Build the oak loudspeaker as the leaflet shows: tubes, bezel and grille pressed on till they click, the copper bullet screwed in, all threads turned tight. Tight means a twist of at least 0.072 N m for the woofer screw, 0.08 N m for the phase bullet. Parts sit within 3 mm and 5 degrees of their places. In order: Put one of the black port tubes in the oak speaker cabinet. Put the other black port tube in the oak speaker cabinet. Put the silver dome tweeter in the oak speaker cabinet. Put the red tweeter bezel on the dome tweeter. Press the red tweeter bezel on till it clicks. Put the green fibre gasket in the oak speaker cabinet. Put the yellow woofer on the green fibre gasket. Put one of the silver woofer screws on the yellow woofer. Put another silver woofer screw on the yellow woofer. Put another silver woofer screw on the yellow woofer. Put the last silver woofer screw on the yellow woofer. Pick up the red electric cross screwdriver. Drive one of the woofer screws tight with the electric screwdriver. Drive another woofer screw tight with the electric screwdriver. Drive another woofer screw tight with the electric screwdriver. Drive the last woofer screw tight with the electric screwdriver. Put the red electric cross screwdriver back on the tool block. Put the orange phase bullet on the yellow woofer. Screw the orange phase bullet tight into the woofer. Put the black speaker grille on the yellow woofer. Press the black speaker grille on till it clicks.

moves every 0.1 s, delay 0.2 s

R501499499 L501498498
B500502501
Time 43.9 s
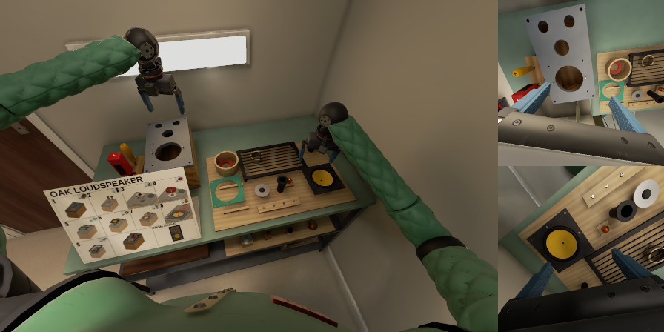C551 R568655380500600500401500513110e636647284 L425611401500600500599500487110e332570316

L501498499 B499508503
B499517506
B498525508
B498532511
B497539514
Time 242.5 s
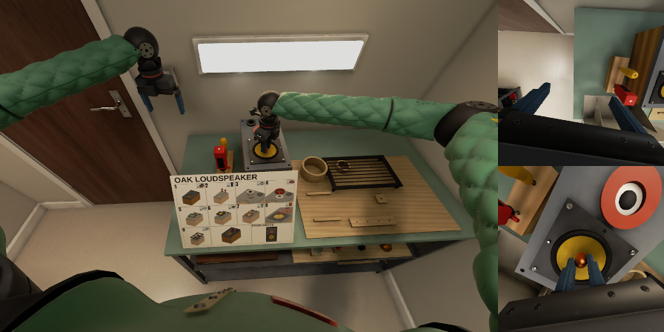C551 R518654392500600500560501580022e630577337 L425611400500600500599500487110e332569315

R501502499
hold
hold
R501500498
R501501498500502499500
R501501498500513499500
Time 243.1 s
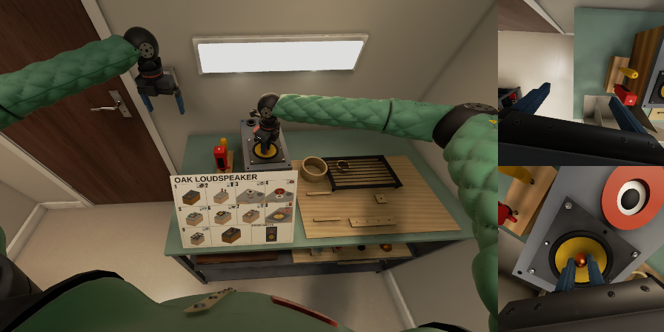C551 R518655393500600500560501580022e630578337 L425611400500600500599500487110e332570316

R501501498500526500500
R501501498500539500500
R501501498500549500500e495512500
R501501499500553500500
R501501499500554500500
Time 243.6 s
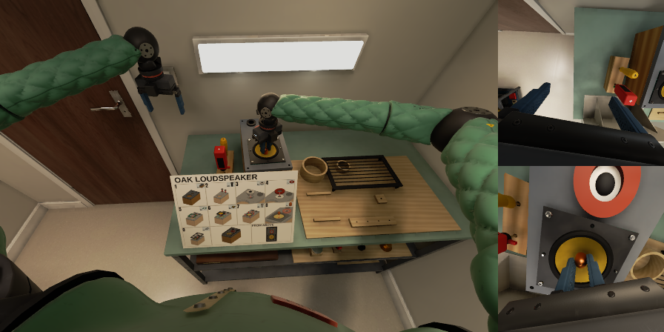C551 R518655393500600500592500539022e630581336 L425611400500600500599500487110e332570316

R501501499500555500500
R501501499500555500500e495515499
R501501499500555500500
R501501499500555500500
R501501499500554500500
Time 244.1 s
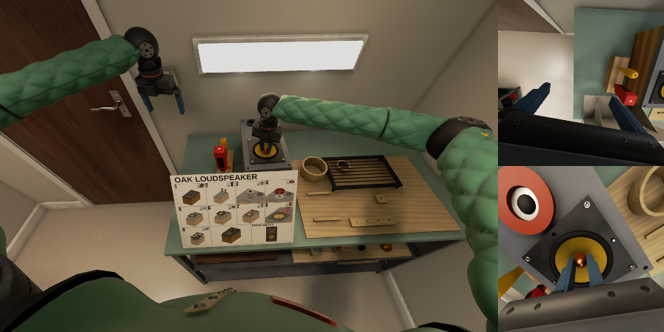C551 R518655393500600500584500446022e630587334 L425611400500600500599500487110e332569316

R501501499500554500500e494516498
R501501499500554500500
R501501499500554500500
R501501499500554500500e493517498
R501501499500555500500
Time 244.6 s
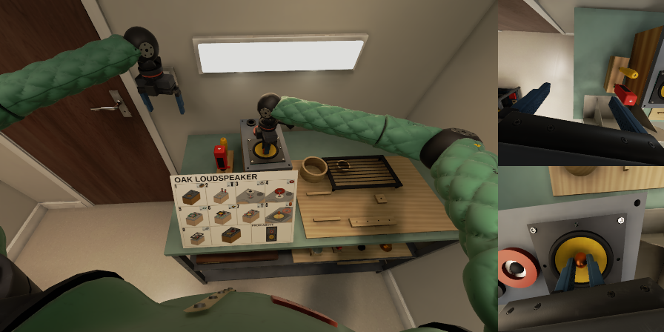C551 R518655393500600500504500400022e629595332 L425611400500600500599500487110e332570316

R501501499500554500500
R501501499500554500500
R501501499500554500500e491519496
R501501499500554500500
R501501499500554500500
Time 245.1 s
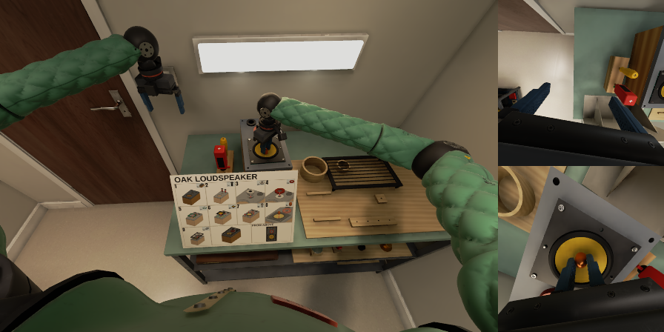C551 R518655393500600500419500442022e628603329 L425611400500600500599500487110e332569316

R501501499500555500500e490520496
R501501499500554500500
R501501499500553500500
R501501499500555500500
R501501499500554500500e487521495
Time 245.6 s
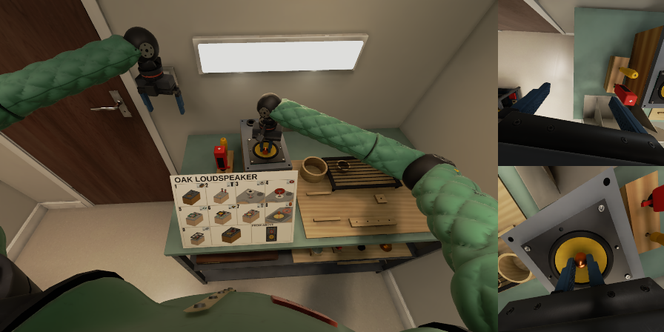C551 R518655393500600500409500542022e625613326 L425611400500600500599500487110e332570316

R501501499500547500500
R501501499500535500500
R501501499500520500500
hold
R501501498500502500500
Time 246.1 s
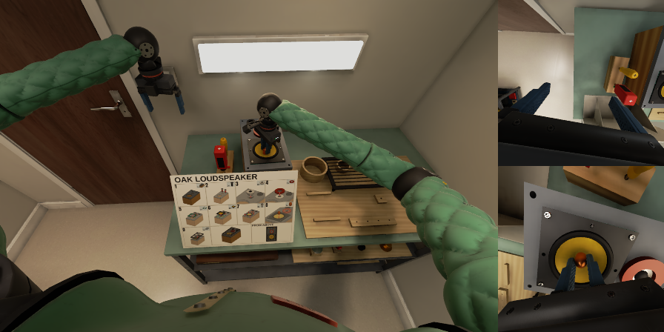C551 R518655393500600500450500587022e621621323 L425611401500600500599500487110e332570316

hold
hold
R501498499
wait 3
R501500499500487500510
R501501499500473500500
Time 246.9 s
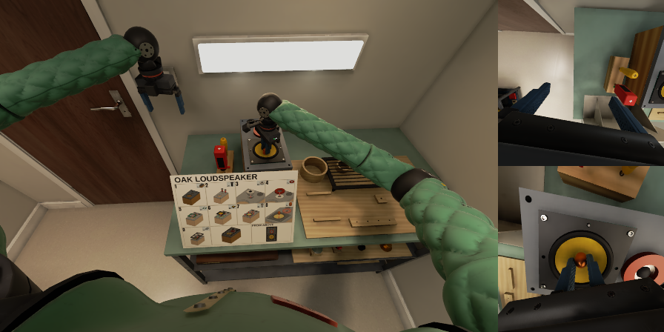C551 R518655393500600500452500588022e621621323 L425611400500600500599500487110e332569316

R501501499500460500500
R501499499500452500500e504480510
R501498499500448500500
R501498498500446500500
R500498498500447500500
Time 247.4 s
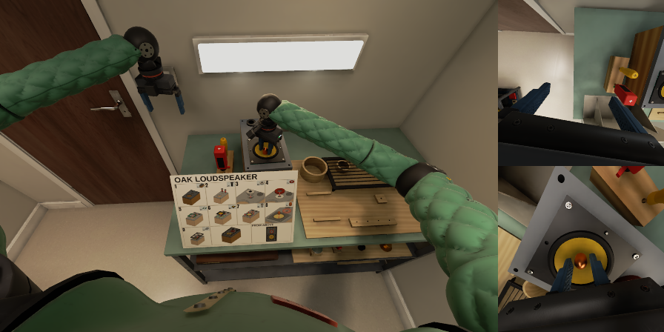C551 R518656393501600500409501542032e625613326 L425611400500600500599500487110e332569316

R501498499500447500500e502480510
R501499499500446500500
R501498499500446501500
R501498498500447501500
R501498499500447500500e499483508
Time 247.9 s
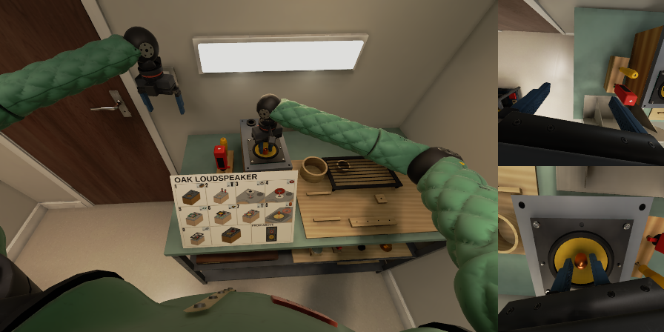C551 R518656393501600500414501449032e628603329 L425611400500600500599500487110e332569316

R501498499500447500500
R500498499500446500500
R501499499500447500500
R500498498500446500500e497485508
R501498499500446500500
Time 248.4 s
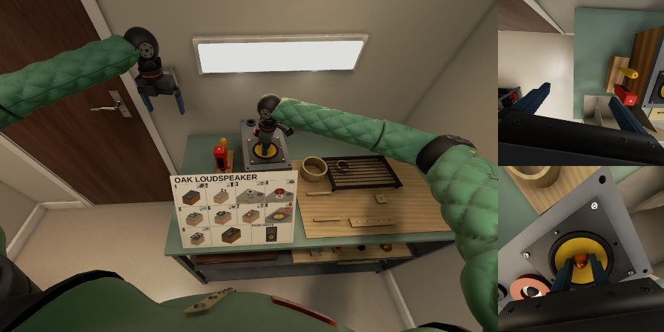C551 R518656392500600500494500400032e629595332 L425611400500600500599500487110e332570315

R501498499500447500500
R501498499500447500500
R501498499500447500500e495487507
R501499498500446500500
R501498498500447501500
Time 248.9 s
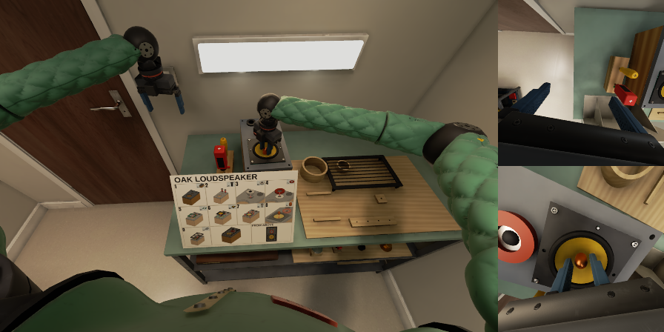C551 R518655392500600500579500439032e630587334 L425611400500600500599500487110e332569315

R500499498500447501500
R501497499500447500500e495489506
R501498499500447500500
R501498499500447500500
R501499499500455500500
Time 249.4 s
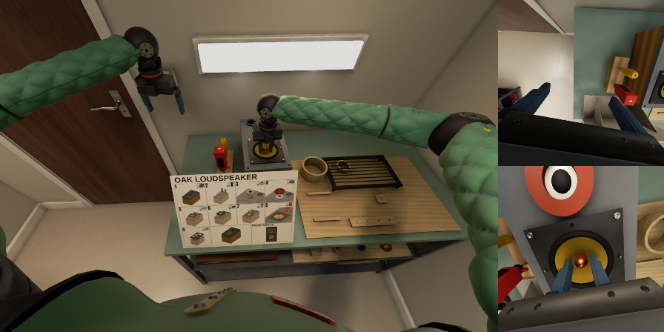C551 R518655392500600499595500530032e630581336 L425611400500600500599500487110e332569315

R500498499500467500468e494494505
R500498499500492501500
R501498499500519500500
R501499498500539500500
R501499498500549500500
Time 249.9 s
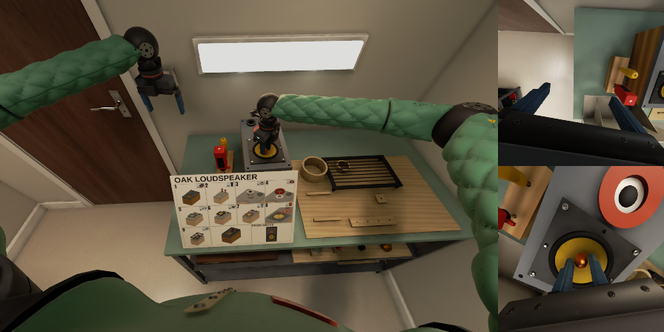C551 R518655393500600499569500572022e630578337 L425611400500600500599500487110e332569315

R501499498500553500500e496513499
R501499498500554500500
R501499498500555500500
R501499498500553500500
R501499498500554500500e495514499
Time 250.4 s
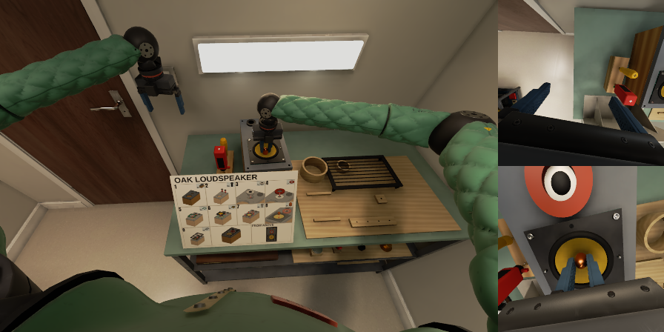C551 R518655392500600500600500492021e630584335 L425611400500600500599500487110e332569315

R500499498500553500500
R500499498500554500500
R500499498500555500500
R500499498500554500500e494516498
R500500498500553501500
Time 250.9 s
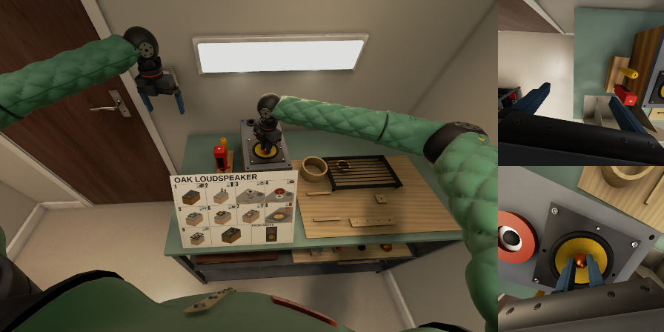C551 R518655392500600500548500412021e630591333 L425611400500600500599500487110e332569315

R500500498500553501500
R500500499500553500500e492517498
R500500499500554500500
R500500499500553500500
R500500499501554500500
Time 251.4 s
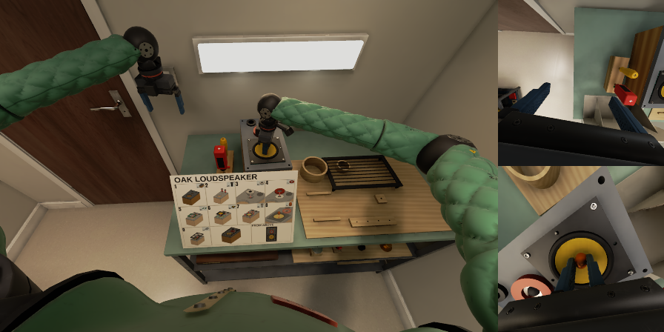C551 R518655392500600500455500410021e628599331 L425611400500600500599500487110e332569315

R500500499501554500500e491518497
R500500499501553500500
R500500499501553500500
R501500499500554500500
R501500499500554500500e489520495
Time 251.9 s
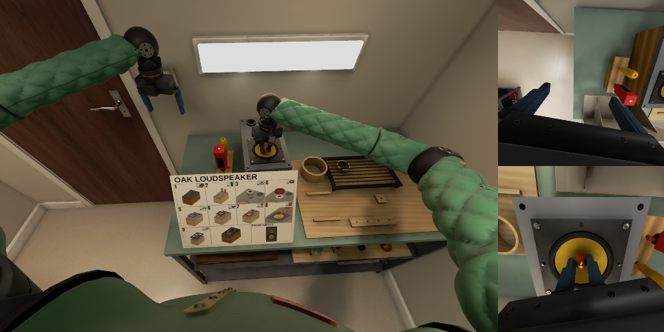C551 R518655392500600500401500487021e626609328 L425611400500600500599500487110e332569316

R501500499500554500500
R501500499501552500500
R501500499500545500500
R501500499500535500500e489513498
R501500499500520500500
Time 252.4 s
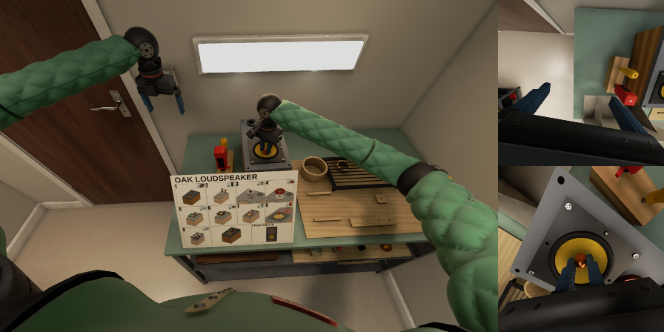C551 R518655392500600500437500578021e622619324 L425611400500600500599500487110e332570316

R501500499500507500500
hold
hold
R501500499500487500510
R501500499500472500500
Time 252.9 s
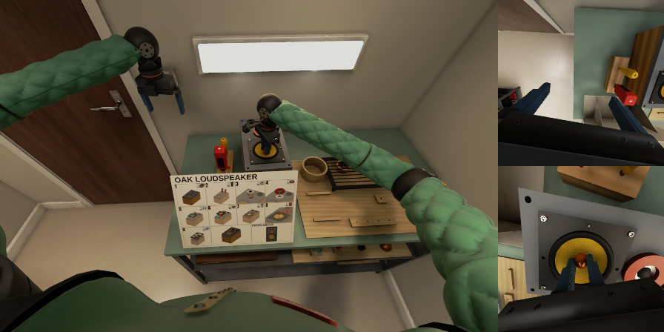C551 R518655393500600500452500588021e622621323 L425611400500600500599500487110e332570316

R501500499500459500500
R501499499500450500500e504480510
R501497499500446500500
R501497499500447500500
R501498498500447500500e503480510
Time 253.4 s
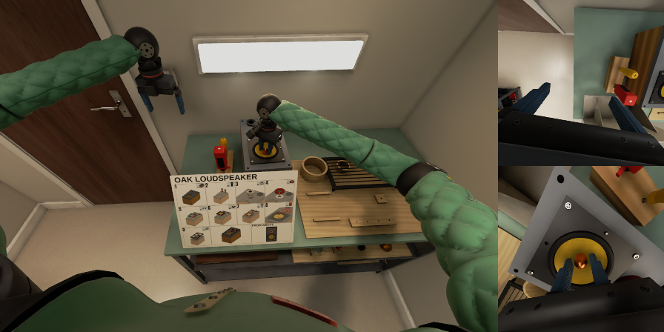C551 R518656392501600500409501542031e625613326 L425611400500600500599500487110e332570315

R501498499500446501500
R501498499500446500500
R501498499500447500500
R501498499500446500500e500482508
R501499499500447500500
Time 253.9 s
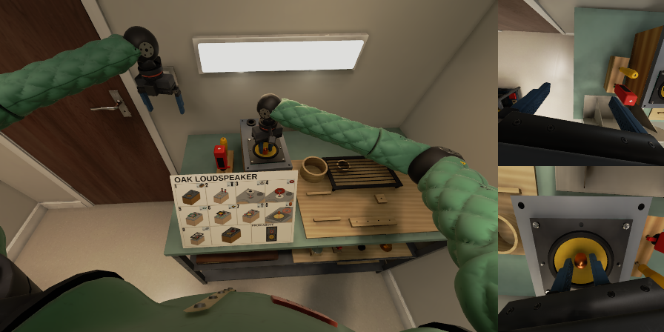C551 R518655392501600500414501449031e628603330 L425611400500600500599500487110e332569316

R501498499500447500500
R501499498500447500500
R501498499500446500500e498485507
R500498499500447500500
R500497499500447500500
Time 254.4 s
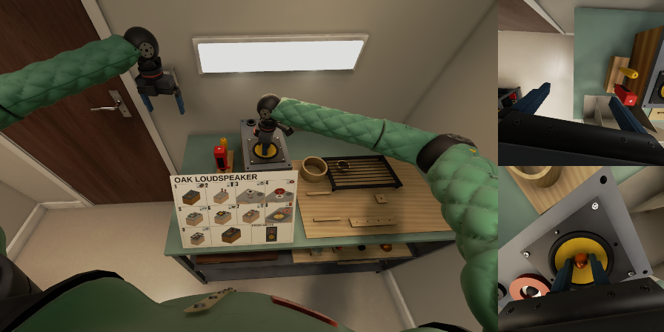C551 R518656392500600500504500400031e629594332 L425611400500600500599500487110e332569315

R500498498500447500500
R501498499500448500500e496487507
R501499499500446500500
R501498499500447500500
R501498498499446500500
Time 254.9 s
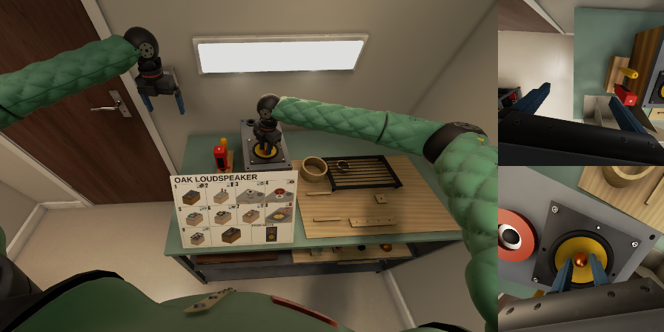C551 R518655393500600500584500446031e630586334 L425611400500600500599500487110e332569315

R501498499500447500500e495489506
R501498499500446501500
R501499498500446501500
R501498499500449500500
R501498499500455500500e493492506
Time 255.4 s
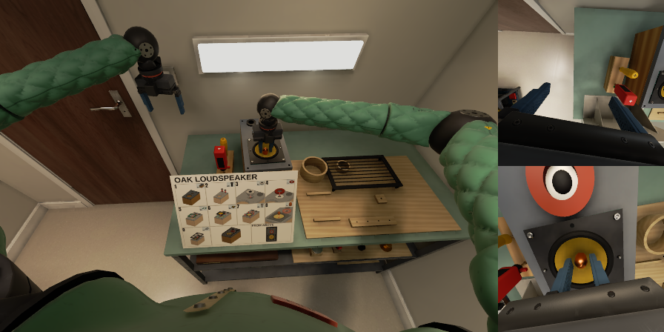C551 R518655392500600500595500530031e630580336 L425611400500600500599500487110e332569315

R500498499500466500469
R501499498500492500500
R501499498500519500500
R501499499500539500500
R500498499500549500500e495512500
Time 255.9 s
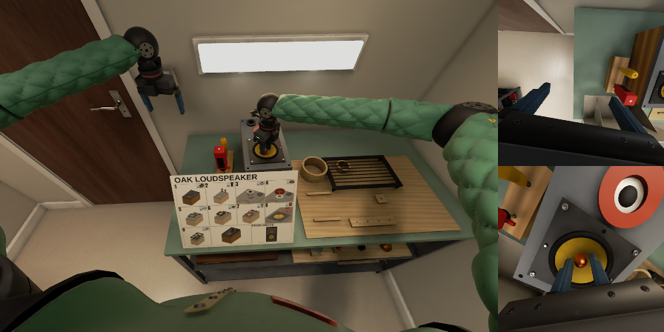C551 R518655392500600499569500572023e630578337 L425611400500600500599500487110e332569315

R500498499500553500500
R501498499501553500500
R501498499501554500500e496513499
R501498499500554500500
R501498499500554500500
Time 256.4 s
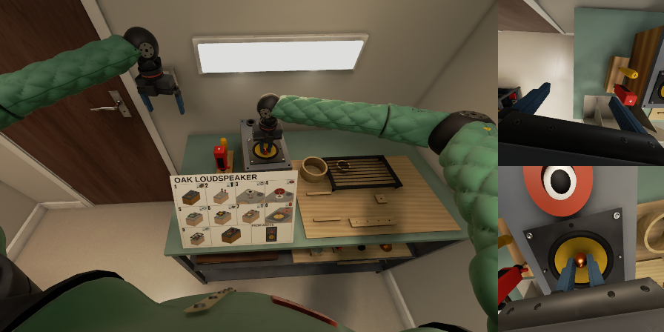C551 R518655392500600500598500482022e630584335 L425611400500600500599500487110e332569315

R501498499500554500500
R501498499500553500500e494514499
R501498499500553500500
R501498499500554500500
R501498499500554500500e493515499
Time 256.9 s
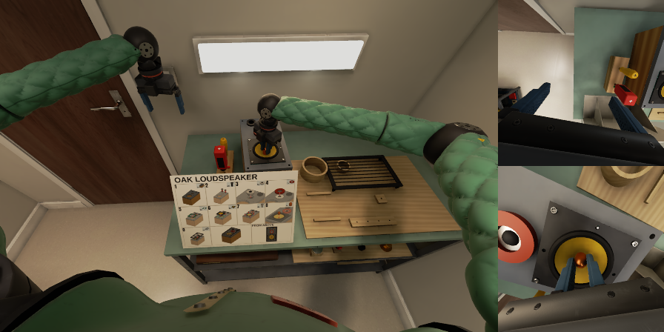C551 R518655392500600500549500413022e630591333 L425611400500600500599500487110e332569315

R501499499500554500500
R501499499500554500500
R501499499500554500500
R501499499500554500500e492516498
R501499499500553500500
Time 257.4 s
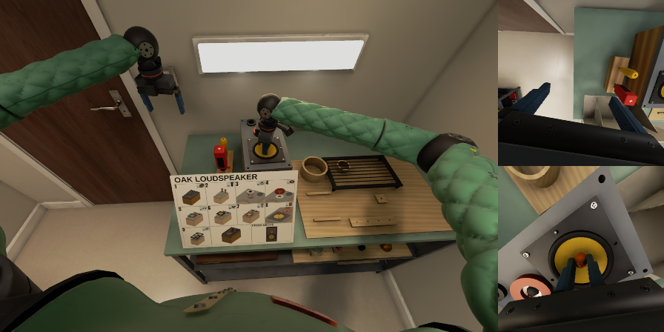C551 R518655392500600500455500411022e629599330 L425611400500600500599500487110e332569315

R501499498500554500500
R501499498500553500500
R501499498500554500500
R501499498500553500500e490518496
R501499498500554500500
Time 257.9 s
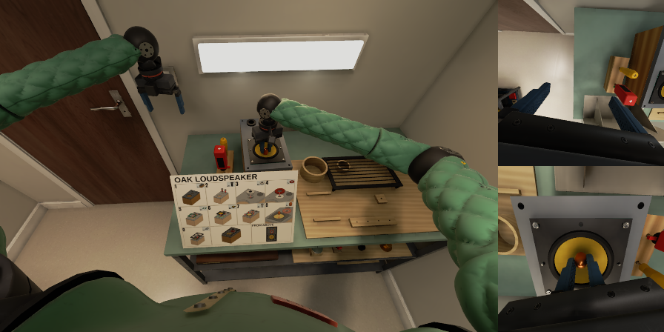C551 R518655392500600500401501487022e626608327 L425611400500600500599500487110e332569315

R501499498500553500500
R501499498500551500500
R501499498500545500500e488517497
R501499498500534500500
R501499498500520500500
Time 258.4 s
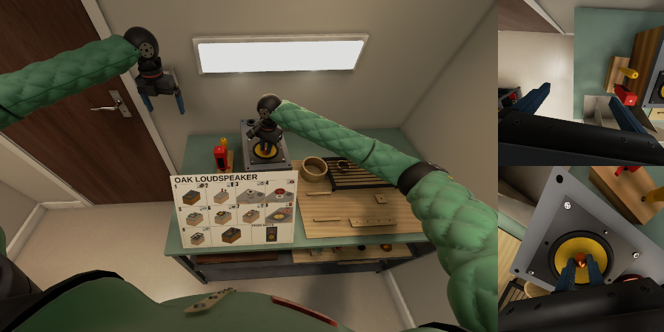C551 R518655392501600500432500573022e623618324 L425611400500600500599500487110e332570315

hold
R501499498500501500500
hold
R501499498500497500510
R501499498500486500500
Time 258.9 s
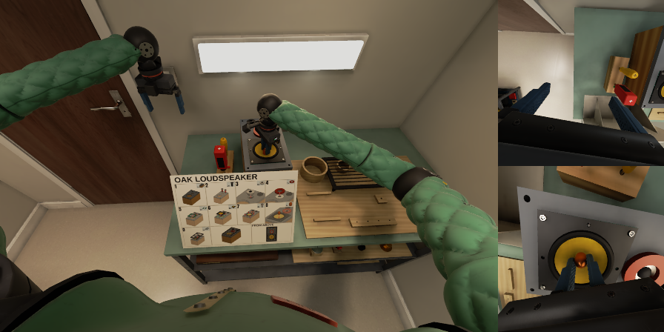C551 R518655392500600500452500588022e622620323 L425611400500600500599500487110e332569316

R501499498500473500500
R500498499500460500500e502482510
R500498499500451500500
R501498500500448500500
R501498499500446500500
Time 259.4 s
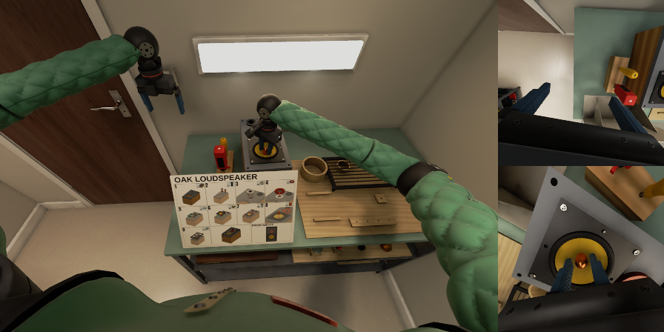C551 R518656392501600500414501551032e624614326 L425611400500600500599500487110e332570316

R501498499500447500500e502480510
R500498498500446500500
R501498499500447500500
R501499499499446500500
R501498499499447500500e499483508
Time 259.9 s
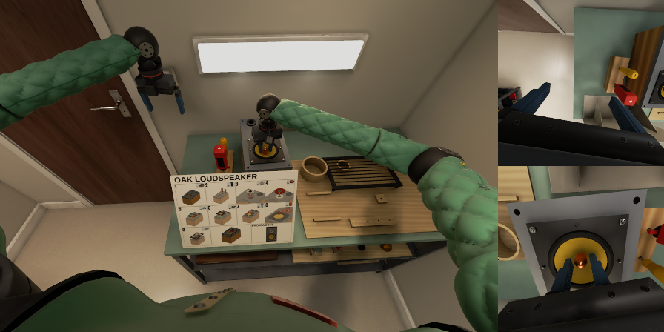C551 R518655392501600501409501458032e628604329 L425611400500600500599500487110e332569316

R501498499500447500500
R501498499500446501500
R501499498500446501500
R500498498500447500500e497485508
R500498499500447500500
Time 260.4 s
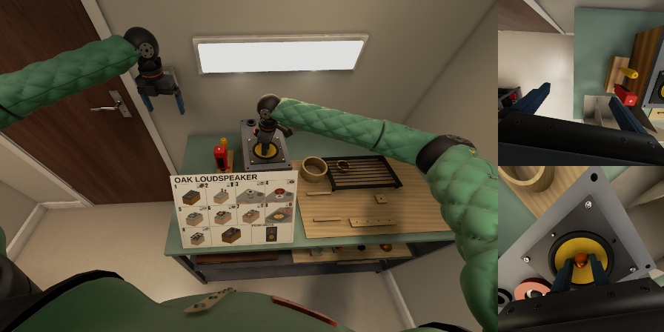C551 R518656392500600500484500401032e629596331 L425611400500600500599500487110e332570315

R501498500500446500500
R501499499500447500500
R501498498500447500500e496486507
R500498498500447500500
R501498499500446500500
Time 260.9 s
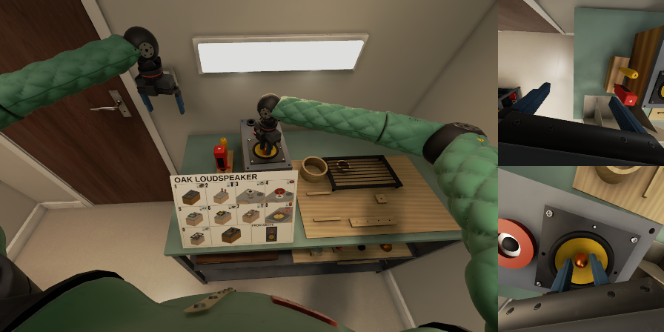C551 R518656392500600500572500431032e630588334 L425611400500600500599500487110e332569315

R501499498500446501500
R501498499500446501500e495489506
R501498499500446500500
R500498499500447500500
R501499499500449500500
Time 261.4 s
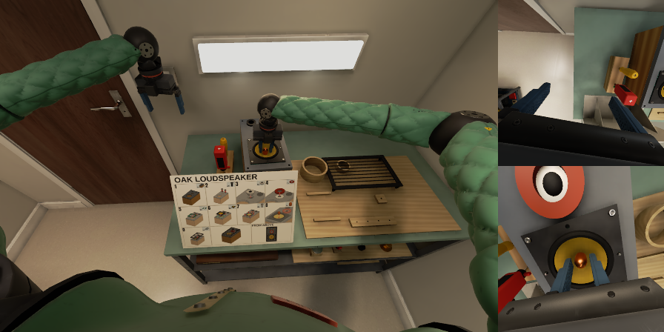C551 R518655392500600499598500522032e630581336 L425611400500600500599500487110e332569315

R501499498500455500500
R501498498500467500468e495495504
R501498499500493501500
R501498499500519501500
R501499498500539500500
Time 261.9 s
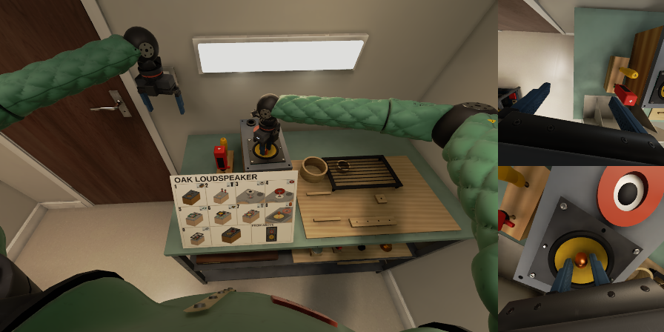C551 R518655392500600500566500575022e630577337 L425611400500600500599500487110e332569315

R501499498500549500500e494511501
R501499498500553500500
R501499499500553500500
R501499499500553500500
R501499499500554500500e495514499
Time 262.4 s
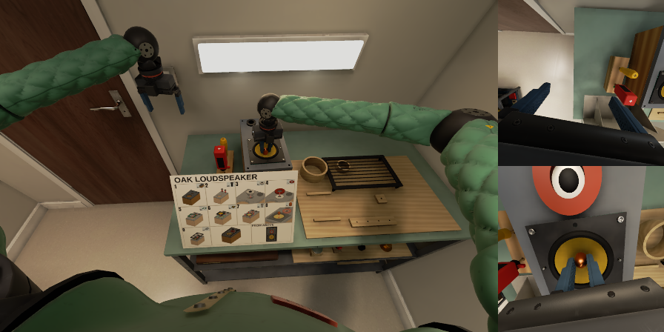C551 R518655392500600500600500501022e630582335 L425611400500600500599500487110e332569315

R501499499500553500500
R501499499500553500500
R501499499500553500500
R501499499500553500500e494514499
R501499499500553500500
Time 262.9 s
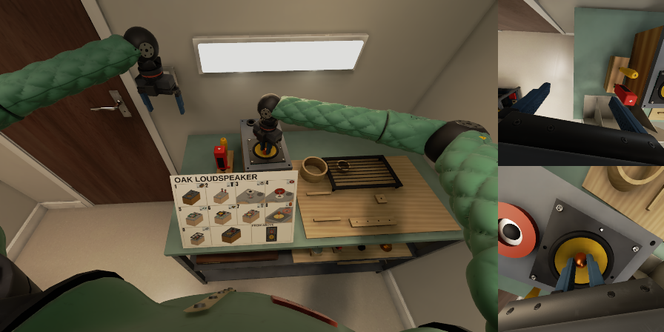C551 R518655392500600500549500413022e630590333 L425611400500600500599500487110e332569315

R501499499500554500500
R501499499500554500500
R501499499500553500500e491516499
R501500499500553500500
R501500499500553500500
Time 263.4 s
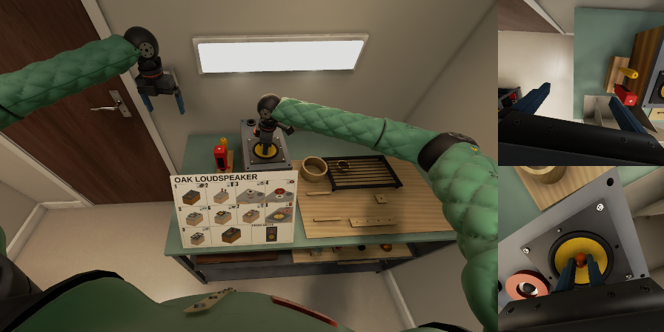C551 R518655392500600500463500407022e629597331 L425611400500600500599500487110e332569316

R501500499500554500500e492518497
R501500499500553500500
R501500499500554500500
R501500499500554500500e491519496
R501500499501554500500
